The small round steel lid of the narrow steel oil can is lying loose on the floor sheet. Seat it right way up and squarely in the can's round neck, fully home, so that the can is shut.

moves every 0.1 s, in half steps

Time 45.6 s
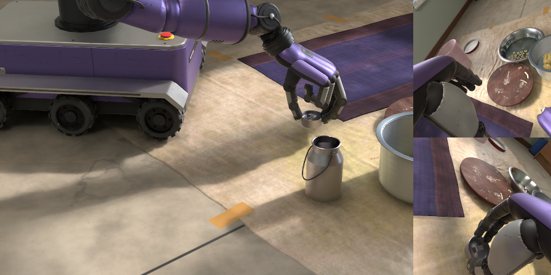C529 R572735707500600500599500487054t527542717i542621719m511623719r483571604l463570594e434627657 L592641736500600500401500513168t526518716i537318718m507317719r478316713l451319680e517600851

R503430435500500506500r500501496l500501496
R501436424500500506500
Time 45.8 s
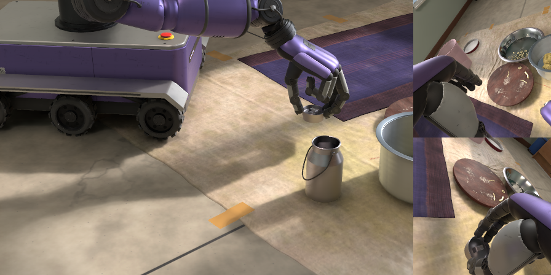C529 R572727700499600500599501487054t527542717i542621719m511623719r483571602l462571592e432626651 L592641736500600500401500513168t526518716i537318718m507317719r478316713l451319680e517600851

R501438418502500507500r500502497l500501497e509478426
R500442413502498509500
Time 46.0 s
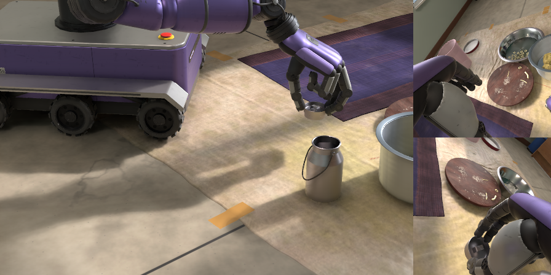C529 R572720691498600500599502486054t527542717i542621719m511623719r483572600l462572590e432624643 L591641736500600500401500513168t526518716i537318718m507317719r478316713l451319680e517600851

R501446409r499503498l500502499
R501450407500500506500
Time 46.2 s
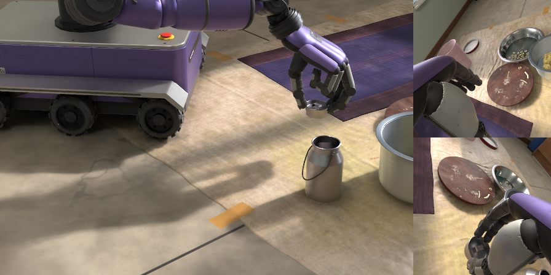C529 R572715682496600501599504487054t527542717i542621719m511623719r483573599l461572589e431621635 L592641736500600500401500513168t526518716i537318718m507317719r478316713l451319680e517600851

R500454405500502506500
R502456405500500506500
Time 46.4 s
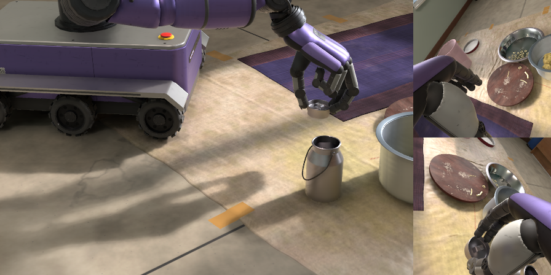C529 R572710672495600501599506487054t527542717i542621719m511623719r482574598l461574589e430618628 L592641736500600500401500513168t526518716i537318718m507317719r478316713l451319680e517600851

R501460403500500508500e513464433
R499464401e513464433
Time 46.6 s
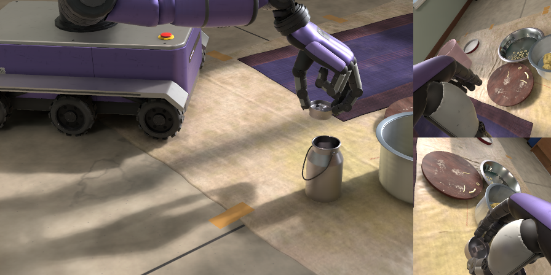C529 R572705662492600501599508487054t527542717i542621719m511623719r482574598l461574589e431615620 L592641736500600500401500513168t526518716i537318718m507317719r478316713l451319680e517600851

R500466399500500506500
R500472399500500506500
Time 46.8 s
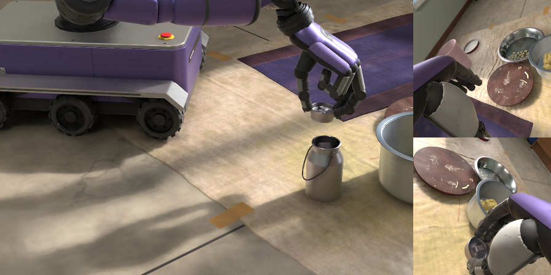C529 R571702651490600501599510488054t527542717i542621719m511623719r482574598l461574589e430611613 L591642736500600500401500513168t526518716i537318718m507317719r478316713l451319680e517601851

R502476397501502504500
R500484405501502504500
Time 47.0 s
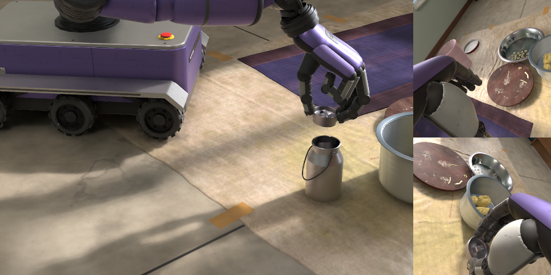C529 R572700640489599501599511487054t527542717i542621719m511623719r482574598l461574589e430607607 L592641736500600500401500513168t526518716i537318718m507317719r478316713l451319680e517600851

R500492419
R500498438499502502500
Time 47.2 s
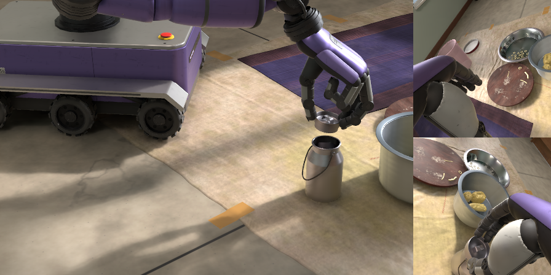C529 R571699631487599502598513488054t527542717i542621719m511623719r482574598l461574589e430604603 L592641736500600500401500513168t526518716i537318718m507317719r478316713l451319680e517600851

R499500456498502501500
R500500475
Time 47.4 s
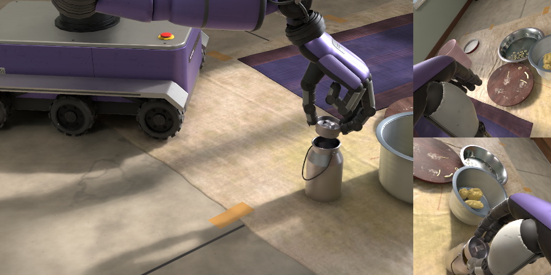C529 R571699626486599503598514487054t527542717i542621719m511623719r482574598l461574589e431602601 L592641736500600500401500513168t526518716i537318718m507317719r478316713l451319680e517600851

R501498490498500499500
hold
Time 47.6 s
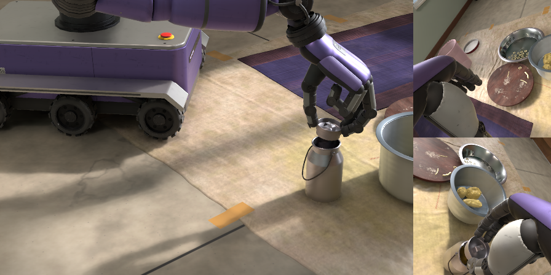C529 R572699624486599503598514487054t527542717i542621719m511623719r482574598l461574589e431602601 L592641736500600500401500513168t526518716i537318718m507317719r478316713l451319680e517600851

hold
R498500501498500499500
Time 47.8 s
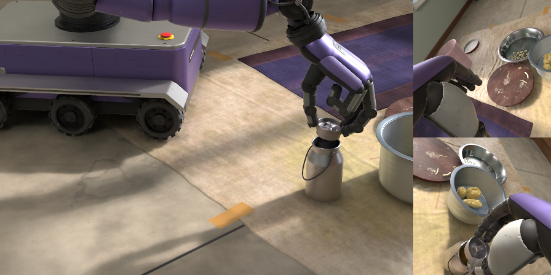C529 R572699624486599502598514487054t527542717i542621719m511623719r482574598l461574589e431602601 L592641736500600500401500513168t526518716i537318718m507317719r478316713l451319680e517600851

R498502501
R496504501
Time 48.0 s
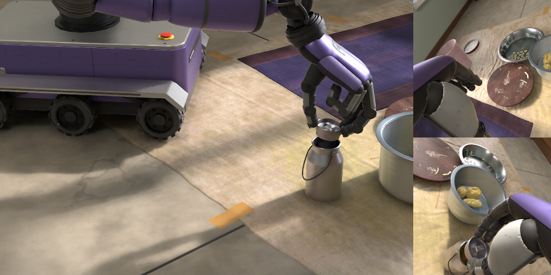C529 R571700624486599502598514487054t527542717i542621719m511623719r482574598l461574589e431602601 L592641736500600500401500513168t526518716i537318718m507317719r478316713l451319680e517600851

R494506500
R494508500
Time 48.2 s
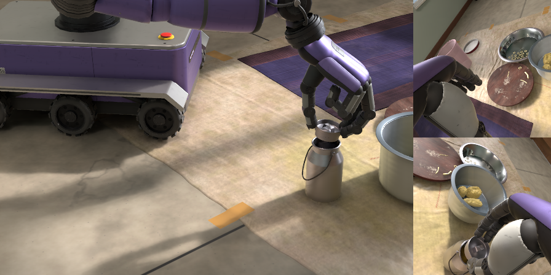C529 R571701625486599502598514487054t527542717i542621719m511623719r482574598l461574589e430602601 L592641736500600500401500513168t526518716i537318718m507317719r478316713l451319680e517600851

R494508500
R496506501
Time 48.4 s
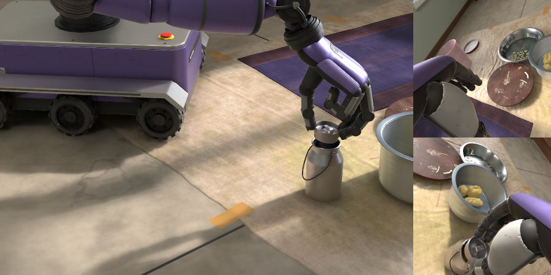C529 R570702625486599502598514487054t527542717i542621719m511623719r482574598l461574589e430602601 L592641736500600500401500513168t526518716i537318718m507317719r478316713l451319680e517600851

R498508499
R500508500
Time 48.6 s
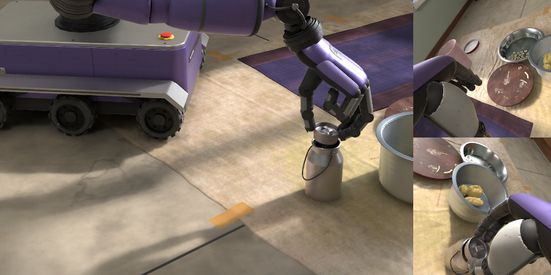C529 R570703625486599502598514487054t527542717i542621719m511623719r482574598l461574589e430603602 L592641736500600500401500513168t526518716i537318718m507317719r478316713l451319680e517600851

R500508500
R504504501
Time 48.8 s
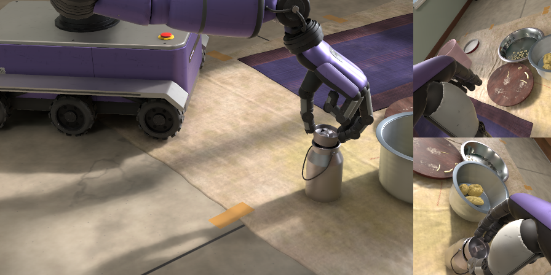C529 R570704625486599502598514487054t527542717i542621719m511623719r482574598l461574589e430603602 L592641736500600500401500513168t526518716i537318718m507317719r478316713l451319680e517600851

R504504499499500496500
R500502500498500491500
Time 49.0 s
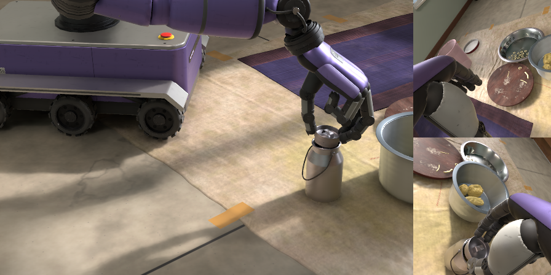C529 R571705624487599502598513487054t527542717i542621719m511623719r482574598l461574589e430603602 L592641736500600500401500513168t526518716i537318718m507317719r478316713l451319680e517600851

R494504500499500487500
R491504502498500485500
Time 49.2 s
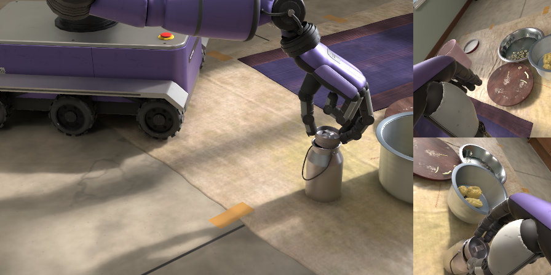C529 R571705625491600501599509487054t527542717i542621719m511623719r482574598l461574589e427604602 L591641736500600500401500513168t526518716i537318718m507317719r478316713l451319680e517600851

R489506501497500487500
R489504501499500489500
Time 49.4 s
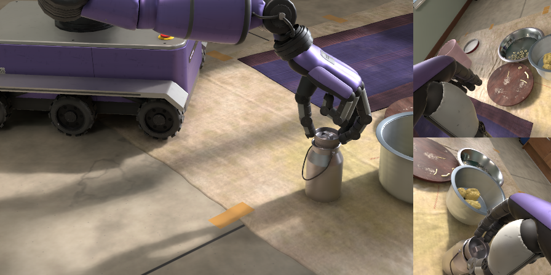C529 R570706625497600500599503487054t527542717i542621719m511623719r482574598l461574589e422605603 L592641736500600500401500513168t526518716i537318718m507317719r478316713l451319680e517600851

R493504502500500492500
R496502501
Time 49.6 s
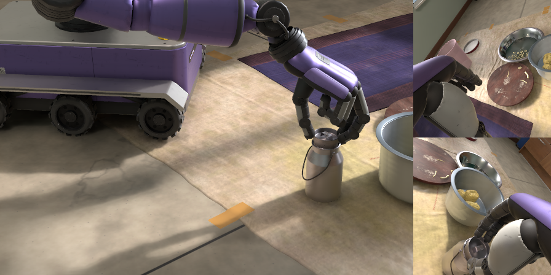C529 R570706625500600500599500487054t527542717i542621719m511623719r482574598l461574589e419605603 L592641736500600500401500513168t526518716i537318718m507317719r478316713l451319680e517600851

hold
hold
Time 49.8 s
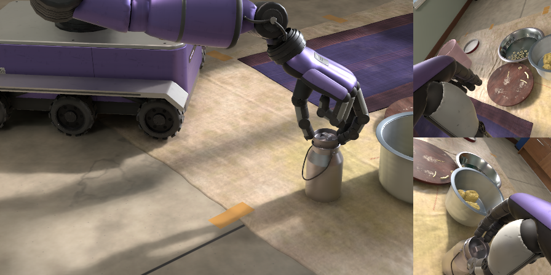C529 R569707625500600500599500487054t527542717i542621719m511623719r482574598l461574589e419606603 L592641736500600500401500513168t526518716i537318718m507317719r478316713l451319680e517600851

R498506499
R496516501
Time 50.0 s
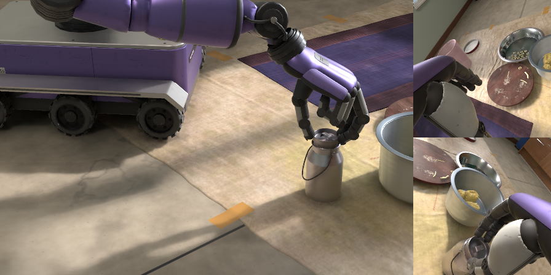C529 R569707625500600500599500487054t527542717i542622719m511623719r482574598l461574589e419606604 L592641736500600500401500513168t526518716i537318718m507317719r478316713l451319680e517600851

R495520503
R493526502t502535491r500502499
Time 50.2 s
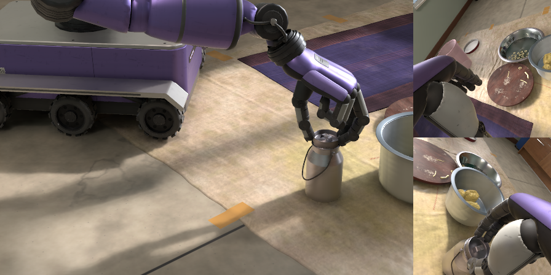C529 R569708625501600500599499487054t527542717i542621719m511623719r482574598l461574589e419606604 L591641736500600500401500513168t526518716i537318718m507317719r478316713l451319680e517600851

R491532502t503536490
R489536503e506506510
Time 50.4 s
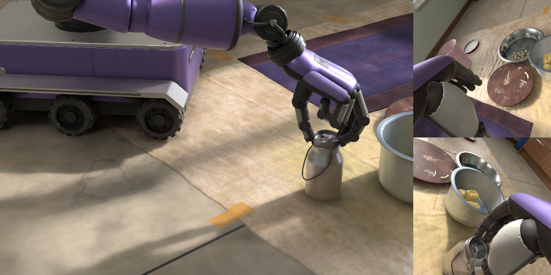C529 R570708625501600500599499487054t527542717i542621719m511623718r483575598l461574589e419606604 L591641736500600500401500513168t526518716i537318718m507317719r478316713l451319680e517600851

Re506506510
hold
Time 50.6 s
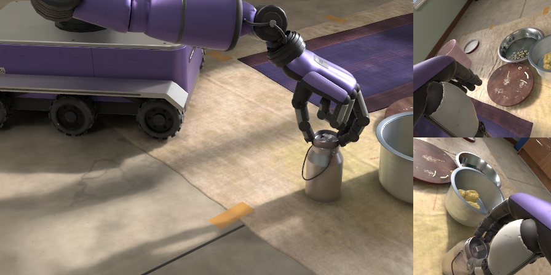C529 R570708625501600500599499487054t527542717i542620719m511623718r483575598l461574589e419606604 L591641736500600500401500513168t526518716i537318718m507317719r478316713l451319680e516600851

R489522501
R491512502
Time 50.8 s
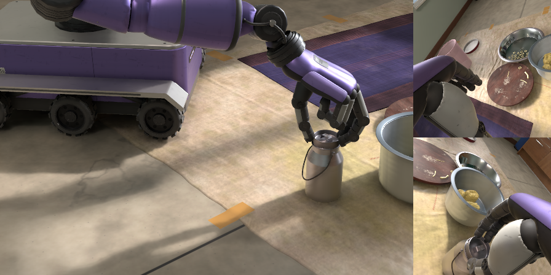C529 R570708625501600500599499487054t527542717i542621719m511623718r483575598l461574589e419606604 L591642736500600500401500513168t526518716i537318718m507317719r478316713l451319680e516600851

R496502501
R498494499
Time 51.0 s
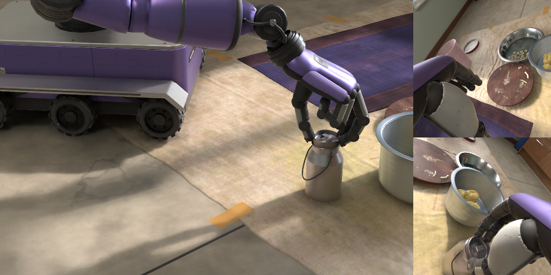C529 R570708625501600500599499487054t527542717i542621719m511623718r483575598l461574589e419606604 L591642736500600500401500513168t526518716i537318718m507317719r478316713l451319680e517600851

R498488499
R500484500
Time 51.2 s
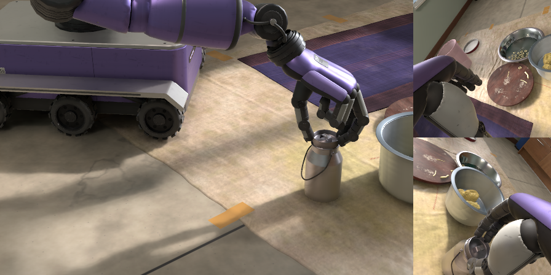C529 R569708625500600500599500487054t527542717i542621719m511623719r483575598l461574589e419606603 L592641736500600500401500513168t526518716i537318718m507317719r478316713l451319680e517600851

hold
hold
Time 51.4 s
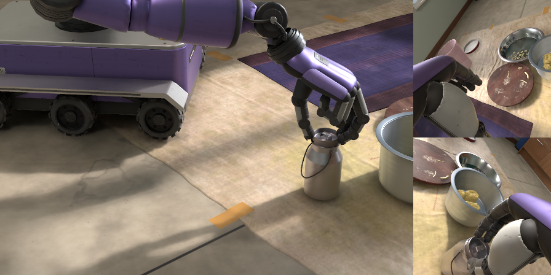C529 R569706625500600500599500487054t527542717i542621719m511623719r483575598l461574589e419605603 L592641736500600500401500513168t526518716i537318718m507317719r478316713l451319680e517600851

hold
hold
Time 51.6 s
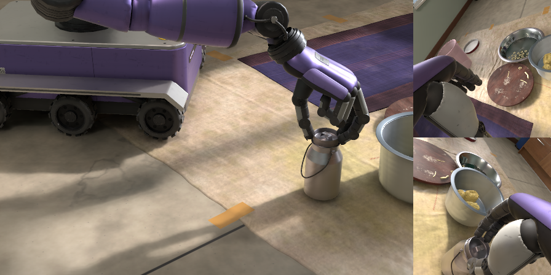C529 R569707625500600500599500487054t527542717i542621719m511623719r483575598l461574589e420605603 L592641736500600500401500513168t526518716i537318718m507317719r478316713l451319680e517600851

hold
R498504499
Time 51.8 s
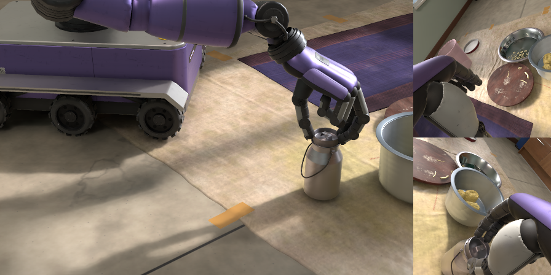C529 R569706625500600500599500487054t527542717i542621719m511623719r483575598l461574589e419605603 L592641736500600500401500513168t526518716i537318718m507317719r478316713l451319680e517600851

R498512499
R498510501
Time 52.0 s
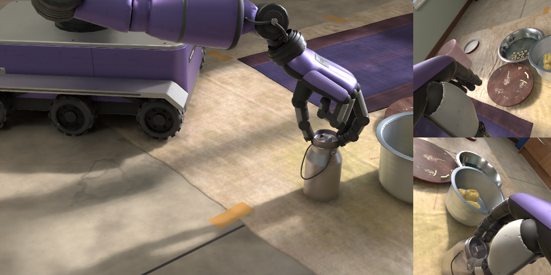C529 R570708625500600500599500487054t527542717i542621719m511623719r483576598l461574589e420605604 L592641736500600500401500513168t526518716i537318718m507317719r478316713l451319680e517600851

hold
hold
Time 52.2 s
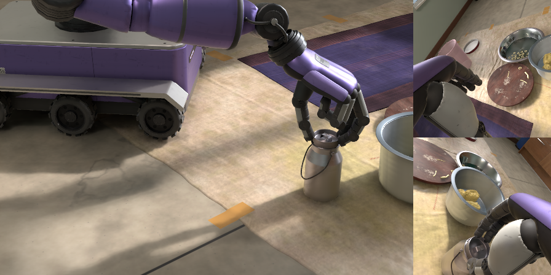C529 R569708625500600500599500487054t527542717i542621719m511623719r483576598l461574589e420605604 L592641736500600500401500513168t526518716i537318718m507317719r478316713l451319680e517600851

R498504499
R500498500
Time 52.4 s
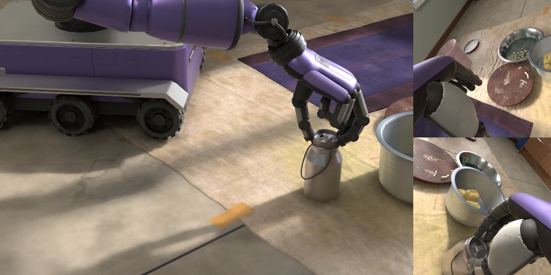C529 R570708625500600500599500487054t527542717i542621719m511623719r483576598l461574589e420605604 L591641736500600500401500513168t526518716i537318718m507317719r478316713l451319680e517600851

hold
hold
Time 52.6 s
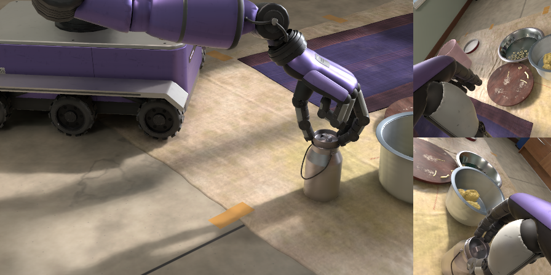C529 R570708625500600500599500487054t527542717i542621719m511623719r483576598l461574589e420605604 L592641736500600500401500513168t526518716i537318718m507317719r478316713l451319680e517600851

hold
Rt502531492i498486497m499486496
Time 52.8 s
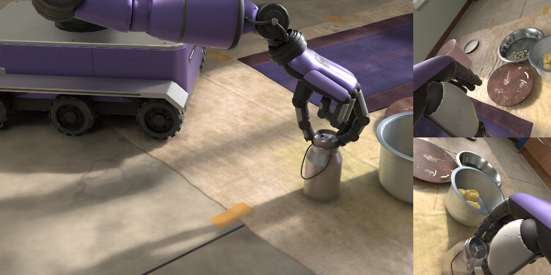C529 R570708625500600500599500487054t527542717i542621719m511623719r483576598l461574589e420605604 L592641736500600500401500513168t526518716i537318718m507317719r478316713l451319680e517600851

Rt501513498i499494499m500494499
Rt500499500i500501500m500501500l500500501
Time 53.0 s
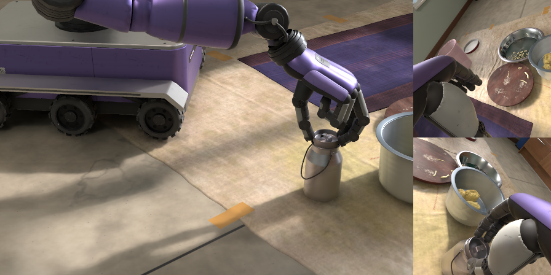C529 R570708625500600500599500487055t527542717i542621719m511623719r483576598l461574589e420605604 L592641736500600500401500513168t526518716i537318718m507317719r478316713l451319680e517600851

Rt500498500i500502500m500502500l500500501
Rt500498500i500503500m500503500l501500500
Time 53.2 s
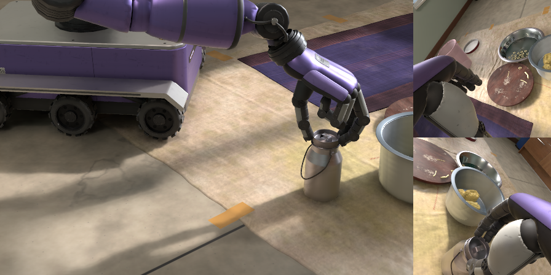C529 R570708625500600500599500487058t527539718i542622719m511625719r483576598l461574590e420605604 L592641736500600500401500513168t526518716i537318718m507317719r478316713l451319680e517600851

Rt500497500i500504500m500504500l501500500
Rt499492500i500509500m500508500r501496505l501497504
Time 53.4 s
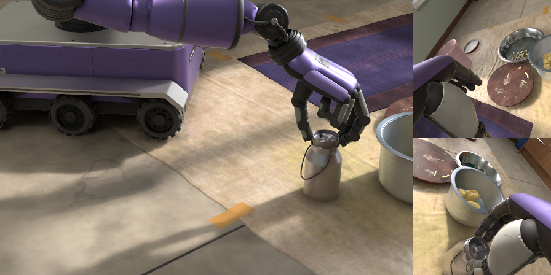C529 R570708625500600500599500487062t527537718i542625719m511627719r483576598l461574589e420605604 L592641736500600500401500513168t526518716i537318718m507317719r478316713l451319680e517600851

Rt499491500m500506500r501498505l500498506
Rr500497511l500498507
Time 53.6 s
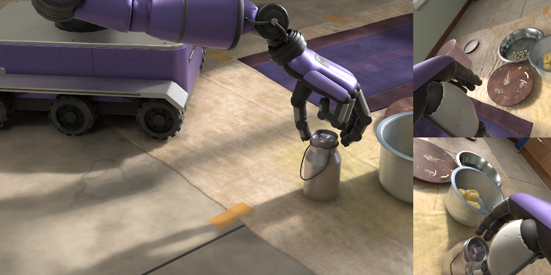C529 R570708625500600500599500487074t527532718i542631719m511632719r483573602l461571593e420605604 L592641736500600500401500513168t526518716i537318718m507317719r478316713l451319680e517600851

Rt499498500l500499503
Rt500501500r499499505l502496506
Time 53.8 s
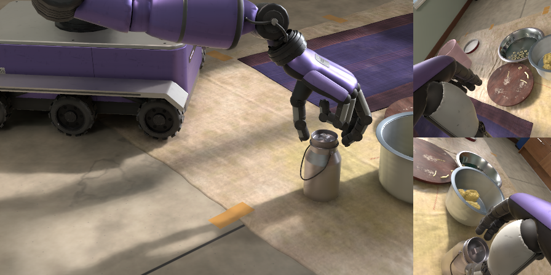C529 R570708625500600500599500487077t526529718i542632719m511632719r483572608l461571597e420605604 L592641736500600500401500513168t526518716i537318718m507317719r478316713l451319680e517600851

R498490499t500502500r499500504l502497505
R498476499r500500504l502499507
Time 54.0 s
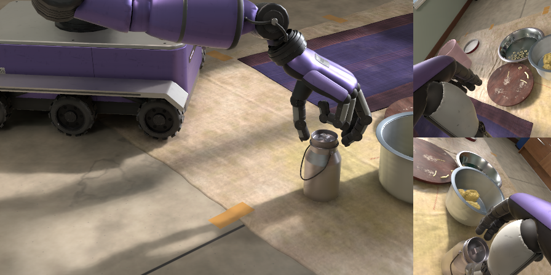C529 R569707625500600500599500487076t526530718i542632719m511632719r483572610l462568600e420605603 L592641736500600500401500513168t526518716i537318718m507317719r478316713l451319680e517600851

R498458499l501500503
R496444501r500499503l501501502
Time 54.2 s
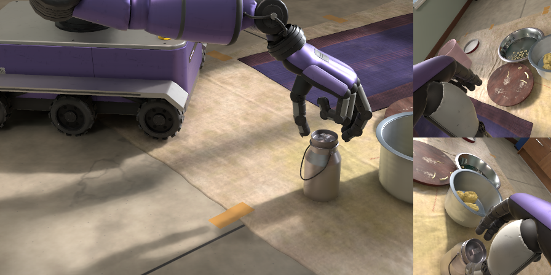C529 R569703625501600500599499487076t526531718i542632719m511632719r483572613l463568603e419604602 L592641736500600500401500513168t526518716i537318718m507317719r478316713l451319680e517600851

R494432500
R489426501r500499502l500500501
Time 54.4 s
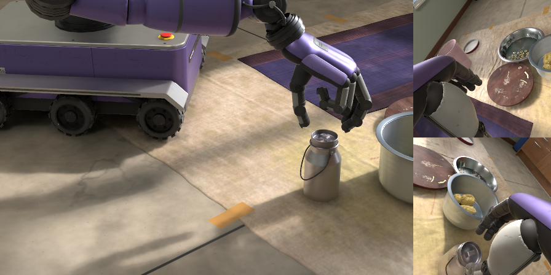C529 R569696625501600500599499487076t526531718i542632719m511632719r483571614l463568604e417603600 L592641736500600500401500513168t526518716i537318718m507317719r478316713l451319680e517600851

R481428503
R470434503
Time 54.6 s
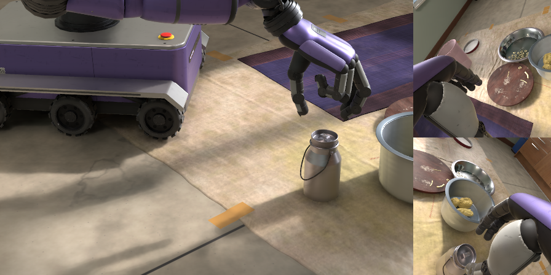C529 R567688625502600500599498487076t526531718i542632719m511632719r483570615l463568604e415600597 L592641736500600500401500513168t526518716i537318718m507317719r478316713l451319680e517600851

R466450504
R470466505
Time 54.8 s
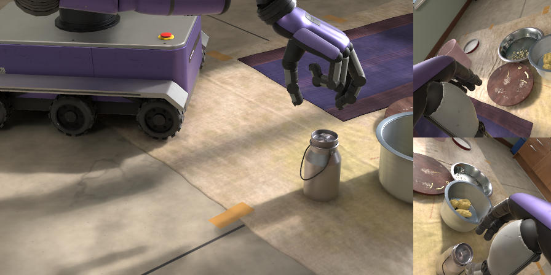C529 R563682625502600499599498487076t526531718i542632719m511632719r483570615l462568604e411598594 L592641736500600500401500513168t526518716i537318718m507317719r478316713l451319680e517600851

R481484503
hold
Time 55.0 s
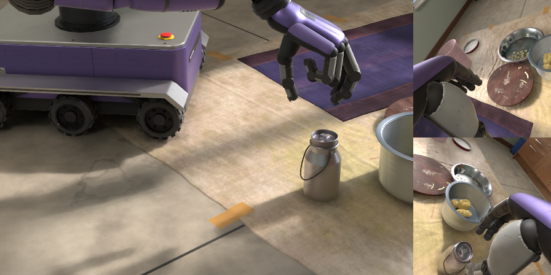C529 R561680626502600500599498487076t526531718i542632719m511632719r483570615l462568604e410597593 L592641736500600500401500513168t526518716i537318718m507317719r478316713l451319680e517600851

hold
hold
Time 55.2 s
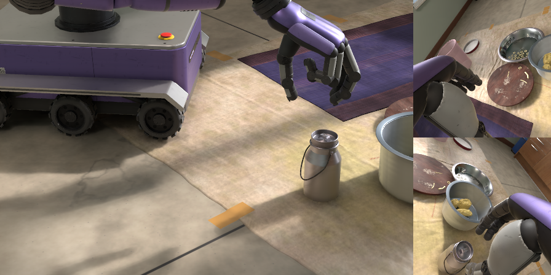C529 R561680626501600500599499487076t526531718i542632719m511632719r483570615l462568604e410597593 L592641736500600500401500513168t526518716i537318718m507317719r478316713l451319680e517600851

hold
hold
